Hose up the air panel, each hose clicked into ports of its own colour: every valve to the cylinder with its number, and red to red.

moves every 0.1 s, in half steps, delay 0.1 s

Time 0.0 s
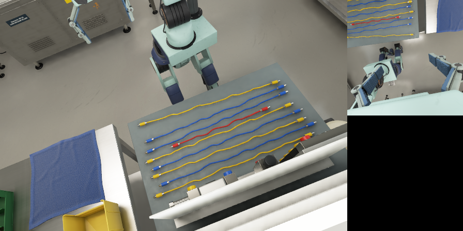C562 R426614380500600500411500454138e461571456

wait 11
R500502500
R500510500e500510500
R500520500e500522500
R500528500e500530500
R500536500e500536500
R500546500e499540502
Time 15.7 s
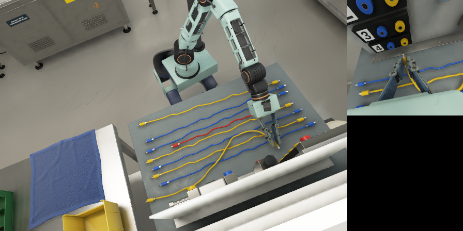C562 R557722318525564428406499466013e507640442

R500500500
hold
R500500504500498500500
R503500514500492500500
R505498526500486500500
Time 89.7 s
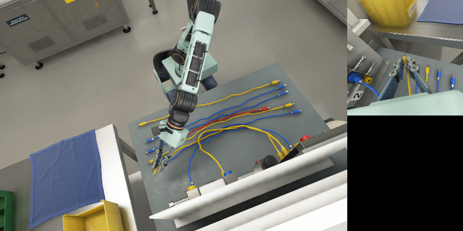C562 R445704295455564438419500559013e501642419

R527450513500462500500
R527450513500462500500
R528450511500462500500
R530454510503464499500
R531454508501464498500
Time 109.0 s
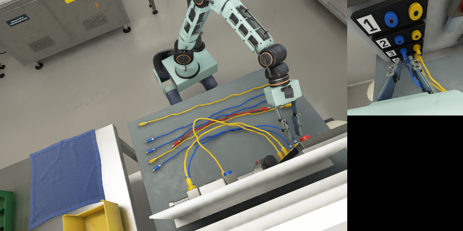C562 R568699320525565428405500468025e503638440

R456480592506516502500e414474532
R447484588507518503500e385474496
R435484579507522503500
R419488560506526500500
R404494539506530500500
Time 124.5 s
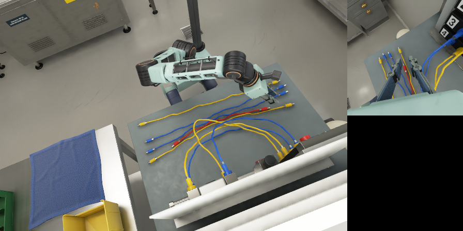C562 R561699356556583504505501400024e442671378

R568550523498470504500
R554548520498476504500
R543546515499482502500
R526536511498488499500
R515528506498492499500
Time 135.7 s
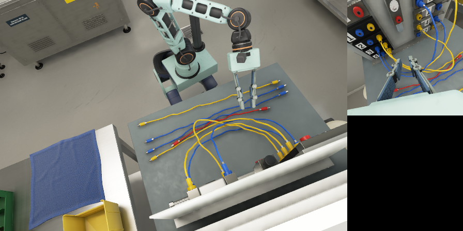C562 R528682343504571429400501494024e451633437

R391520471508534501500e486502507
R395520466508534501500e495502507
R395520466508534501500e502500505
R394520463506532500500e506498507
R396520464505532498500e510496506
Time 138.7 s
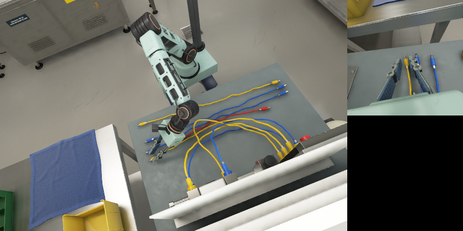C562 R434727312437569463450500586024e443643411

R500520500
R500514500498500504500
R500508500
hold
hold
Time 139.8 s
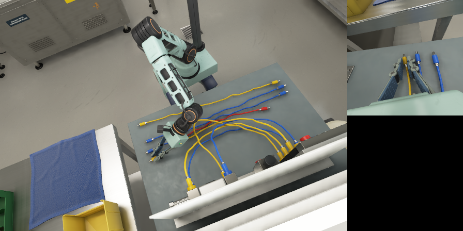C562 R434731312434564461450500586014e444645407

hold
hold
R500484500
R502468501500498500500
R505458498500488500500e514478536
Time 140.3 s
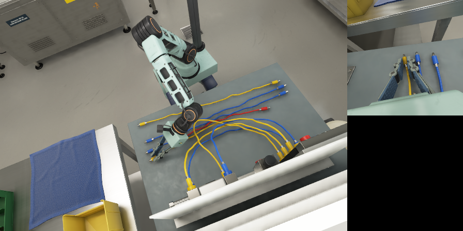C562 R434729312434564461449500586013e444645408

R511460494500478500500e515474547
R517468490500472500500e514474551
R518480488501468498500
R521486487501464498500
R522490489498464499500
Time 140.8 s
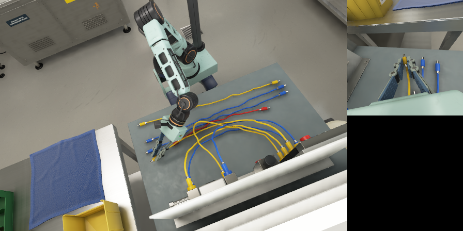C562 R438721309445565447430500572013e448638419

R522492489498464499500
R521494487500464500500
R519494486500464500500
R519496486500464500500
R521498487500464500500
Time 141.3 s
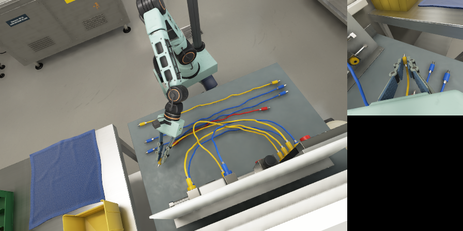C562 R444719306467564431410500544013e450635430

R521498485500464500500e488500514
R521496485500464500500e470506509
R520496482501464498500e442516504
R521498480501464498500e415528498
R522498479500464500500e393544491
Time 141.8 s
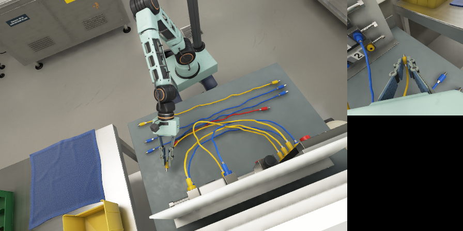C562 R450718302492564424401501511013e443636434

R522498477500464500500
R524498473498464499500
R528502462498464499500
R537506452500466500500
R549510453500474500500
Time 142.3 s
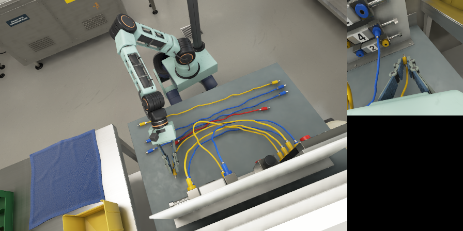C562 R457717293518564425403501477013e414653427

R559508461499482502500
R558504478
R552500495
R537498504498500499500
R526500504
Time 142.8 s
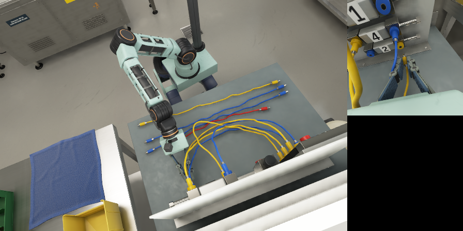C562 R472719287526564428406500467013e413659414

R516500502500498500500
hold
hold
hold
R495492485
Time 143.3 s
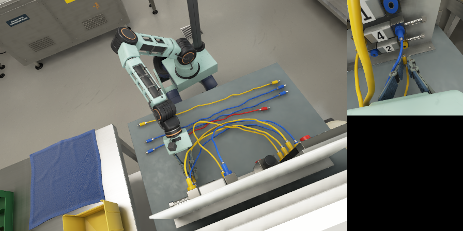C562 R475719287526564428406500466013e415658414

R493486474500502500500
R497490471
R505496476e503512477
R506500481
R504500484
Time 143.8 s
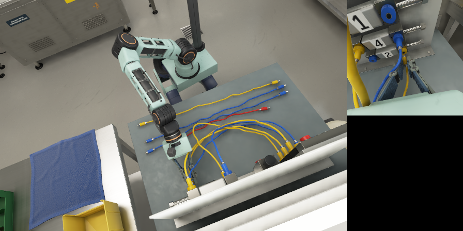C562 R475717281526564427406500467013e415661409

R504498484
R507498483
R507500483498500499500
R508500480496500498500
R510498476496500498500
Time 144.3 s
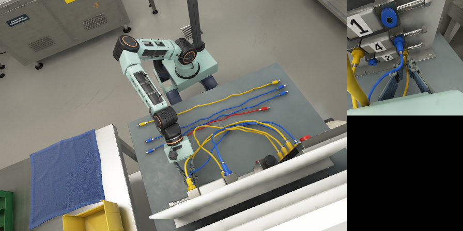C562 R476717278526563427406500467013e416662406

R513498473
R515498469495500496500
R514498471495498496500
hold
R514498471
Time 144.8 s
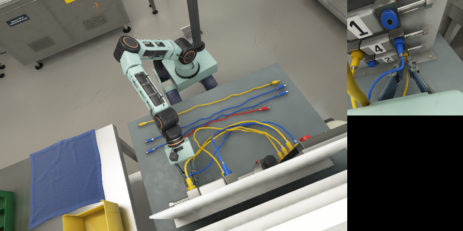C562 R476717277525563426406500467013e417662405

hold
hold
R508498481497500497500
R503500493501500498500
R497500501503500499500
R495500507504500500500
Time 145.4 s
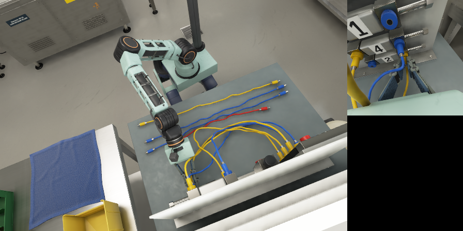C562 R476717277525563427406500467013e417662405

R497500507
R497500507
hold
hold
R499498502500500500500
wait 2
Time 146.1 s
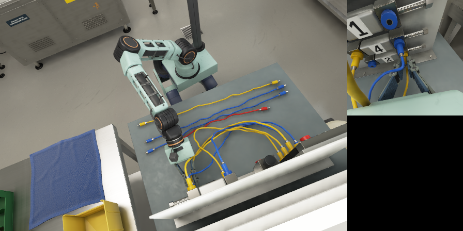C562 R476717277525563426406500467013e417661405

hold
R500500500500500500500
hold
hold
hold
R500500500500500500500
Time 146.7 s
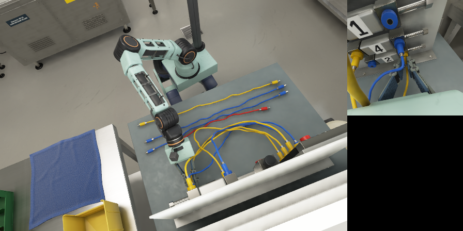C562 R476717277525562426405499467013e418661406

hold
hold
hold
R500500500500500500511
hold
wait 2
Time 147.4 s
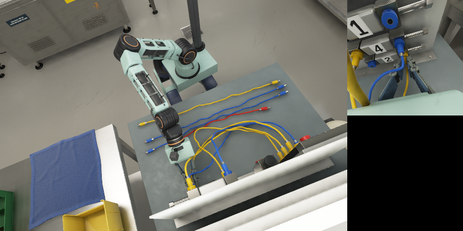C562 R476717277525562426405499467013e418661406

hold
hold
hold
hold
R501498503502500501500
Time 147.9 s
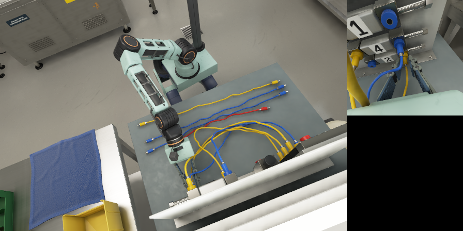C562 R476717277525562426405499467024e418661406

R492490519506500500500
R484480539508498501500
R480468559506496500500
R478456571504494500500
R476448581504492502500
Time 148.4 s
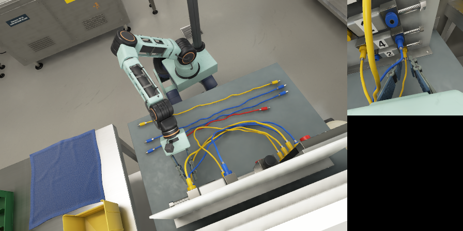C562 R473711287526565429406500465024e414660412

R478444586506490502500e459508570
R480444587506488500500
R483446588506484500500
R502450590507478503500
R520456588509474504500
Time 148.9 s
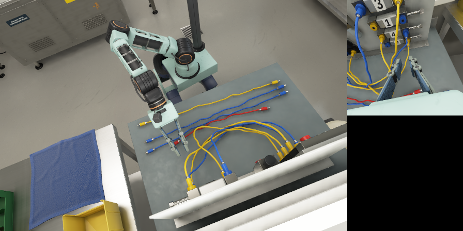C562 R468696311533569435411500455024e404661431

R545466581509470504500e481520503
R566476572509466504500
R581492557509464504500
R593498548507462503500
R597502542507462505500e513506441
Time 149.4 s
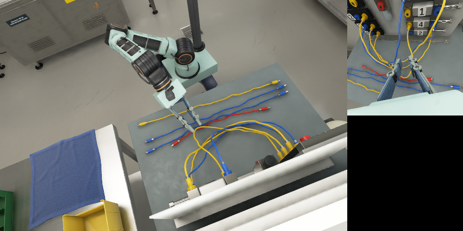C562 R484690330547574453428501430024e400665432

R594504540507464505500e519504438
R596506541505464504500e525500439
R594510540504464506500e529498440
R597514544504464506500e535498436
R595518543504464506500
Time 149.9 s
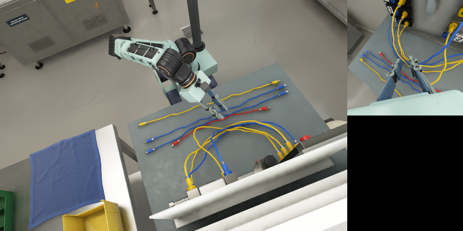C562 R510691342555579474456501410024e407664416

R590524543502464505500
R591530546502464505500
R585536545502468505500e545506443
R583544545502468505500e548510442
R576548542500470504500e547510448
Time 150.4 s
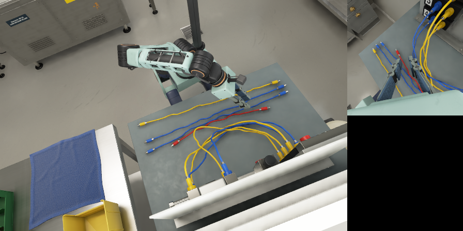C562 R535700355556583495488502401024e419664400

R568548539500474504500e545510453
R555546529501478503500
R542542519499482502500
R528536511500488500500
R519532506500492500500
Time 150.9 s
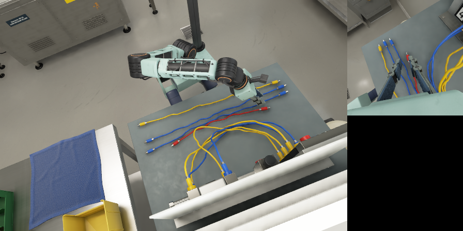C562 R550712363552585507510502400024e431667388

R508520501
hold
hold
hold
R502508496501500492500
R504518495500500485500
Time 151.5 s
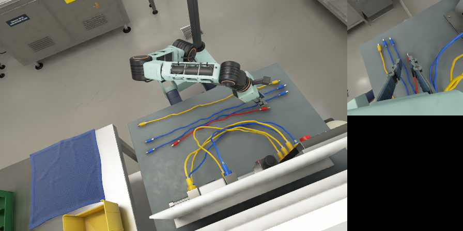C562 R552716364552585508512502401024e433668385

R505528493500500478500
R507534492500500474500
R506538491502500473500
R504536495502500475500
R503534497501502481500
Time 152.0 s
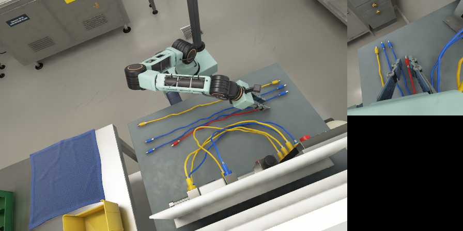C562 R554723362568573509512501401024e423680383

R501530498501500487500
R501522498500500494500
R500516500500500496500
R499508502
R498502499
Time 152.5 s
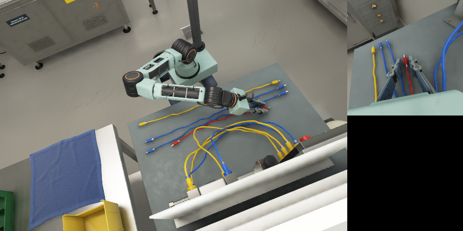C562 R554731361576564509512500401024e417690382

hold
R500500500502500501475
hold
hold
hold
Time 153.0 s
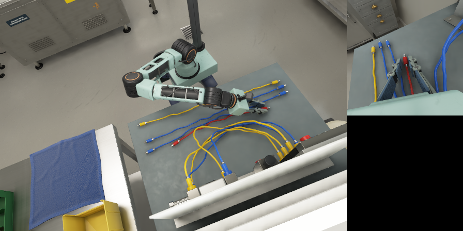C562 R554731361576564509512500401018e417690382

hold
hold
hold
hold
R498484504
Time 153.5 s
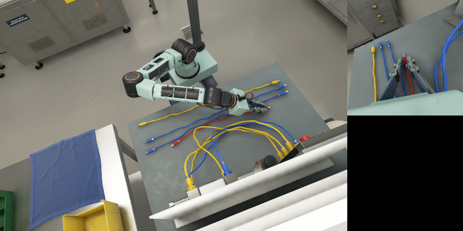C562 R554731361576564509512500401013e417690382

R495466511500502500500
R487448527500506500500
R476442542498512499500
R465442555498522499500
R460448557500532500500
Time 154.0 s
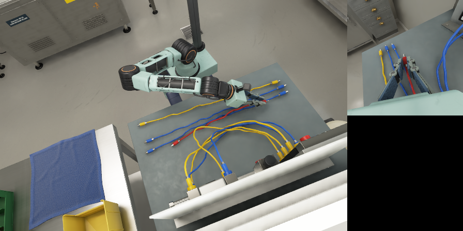C562 R551721367577564505507499400013e413682389

R458450539502536501500
R460448518503536499500
R463446496501536498500
R465444486501536498500
R468444478500536500500
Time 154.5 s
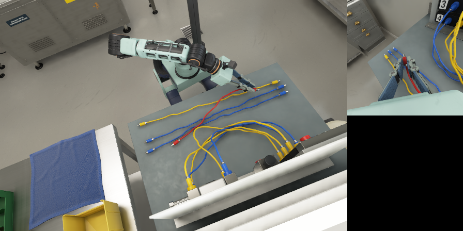C562 R540707375574564479473500404013e406663421

R468444472500536500500e516462573
R470448466500536500500e524464564
R470452457500538500500e532462560
R474454446500538500500
R477458434500538500500
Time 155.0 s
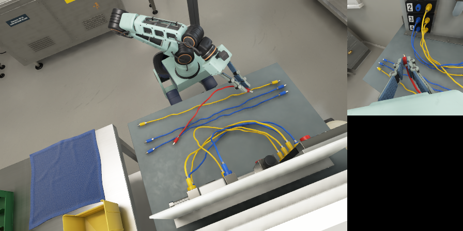C562 R531692366562564455441500419013e411652441

R479464420500538500500
R481470408498538499500
R485472399498536499500
R486474397498536499500
R491480395498534499500e597464484
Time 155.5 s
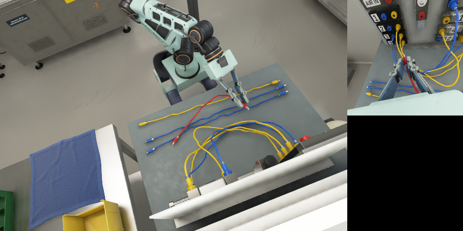C562 R526683343543565437417501444013e431639447

R497484395498528499500
R505492403500520500500
R511498416499514502500
R515502432
R517502448
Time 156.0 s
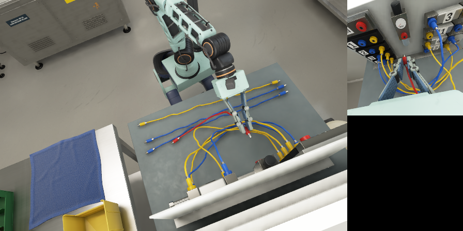C562 R526679317527565429406501465013e460632441

R514500460496500498500e605502508
R513498469e572506497
R505502478
R503502493500500500500
hold
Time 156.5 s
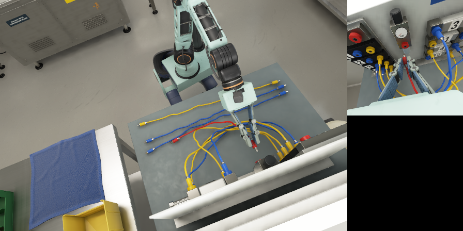C562 R529680306526564428406500466013e483632441

hold
hold
R495494485
R491490470
R495494470
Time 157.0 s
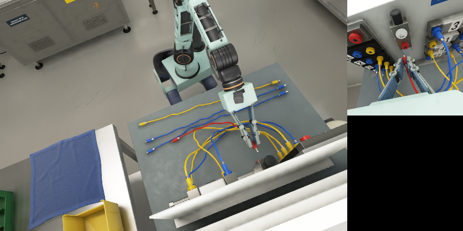C562 R529679305526564428406500466013e485633440

R503496477
R507500483
R506502485
R505500487
R505498487498500499500
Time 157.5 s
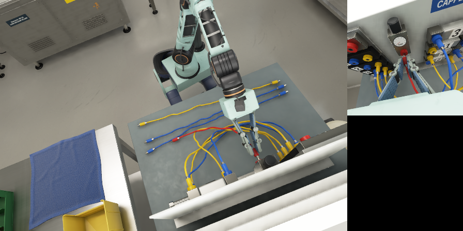C562 R529679299526564428406500466013e491635435

R507498483496500498500
R510498480
R511498479494500498500
R512498475
R514498471492500499500
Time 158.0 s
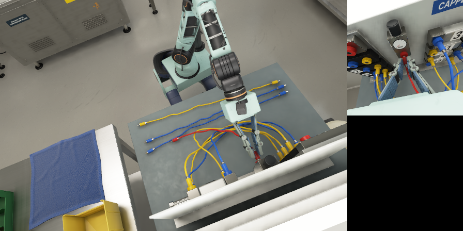C562 R529679297526564428406500467013e494636433

R515498469
R511498474493500497500
hold
hold
R509500484494500498500
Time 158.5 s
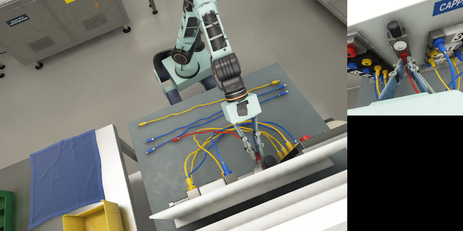C562 R530678295526564428406500467013e495636432

R506500491498500499500
R503500499
R500500504500500500500
R500500504
hold
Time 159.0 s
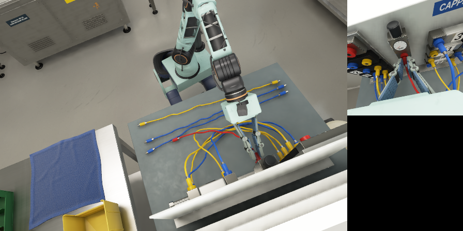C562 R530678295526564427406500467013e494636433

hold
R499500502500500500500
hold
hold
hold
R500500500
hold
hold
hold
R500500500500500500511
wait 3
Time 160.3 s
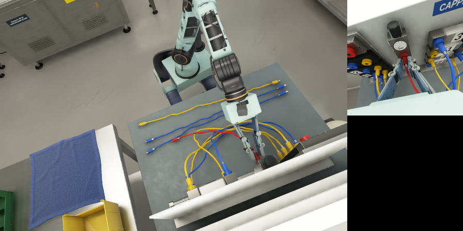C562 R530679295526564427406500467023e494636432

R498498506
R493488523502500501500
R487480542502502501500
R477480556502504501500
R472484564504506502500
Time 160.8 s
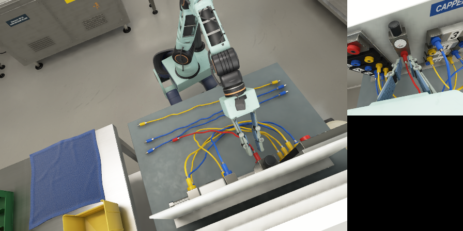C562 R528676300525564428406500467024e489634437

R469490565506508502500e372486517
R471494560506510500500e372496502
R468490556502512501500
R465494566504516502500
R452498575508524501500
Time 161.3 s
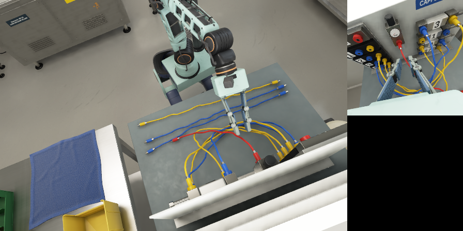C562 R521673317519566428403500474024e459631442

R446506573508530501500
R446514558508534501500
R448524542510536502500e495502511
R452530528510536502500
R456532517508536501500
